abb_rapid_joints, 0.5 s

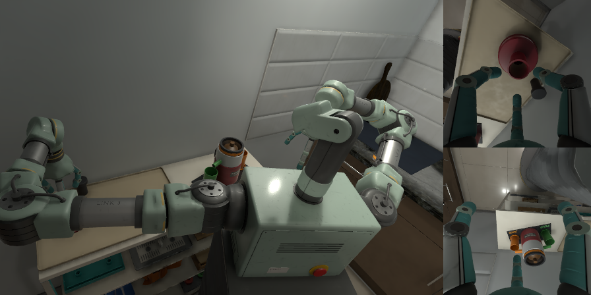R joints 111 41 -76 126 -106 127 136, 339 -159 1147, 0 0 -100, 0 100 0, 142, tips 0 -82 147, 71 41 147, -71 41 147. L joints 82 102 -82 93 -123 108 41, 268 653 972, 0 -1 -100, 10 99 0, 62, tips 0 39 146, 34 -19 147, -34 -20 147. Torso joints 377. Base. Camera -342 305 1672, 78 -18 -60, -10 -98 17
T_ROB_R: MoveAbsJ [110.7,40.5,-75.8,126.5,-105.5,127.0,136.2], vmax, fine, tool0;
T_ROB_R: g_MoveTo 142.1;
T_ROB_R: Set_thumb [0.0,-81.8,146.7];
T_ROB_R: Set_index [70.7,40.8,146.7];
T_ROB_R: Set_middle [-70.7,40.8,146.7];
T_ROB_L: MoveAbsJ [81.9,102.0,-82.4,93.1,-122.9,108.5,40.6], vmax, fine, tool0;
T_ROB_L: g_MoveTo 62.3;
T_ROB_L: Set_thumb [0.0,39.4,146.4];
T_ROB_L: Set_index [33.5,-19.5,146.8];
T_ROB_L: Set_middle [-34.1,-19.6,146.6];
Set_torso [377.1];
Set_base [0.0,0.0,0.0];

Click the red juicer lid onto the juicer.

T_ROB_L: MoveAbsJ [81.6,102.3,-82.8,91.9,-122.6,107.5,39.7], vmax, fine, tool0;
T_ROB_L: g_MoveTo 62.4;
T_ROB_L: Set_thumb [0.0,39.5,146.4];
T_ROB_L: Set_index [33.8,-19.7,146.9];
T_ROB_L: Set_middle [-33.9,-19.4,146.6];
Set_base [-0.1,0.0,0.0];
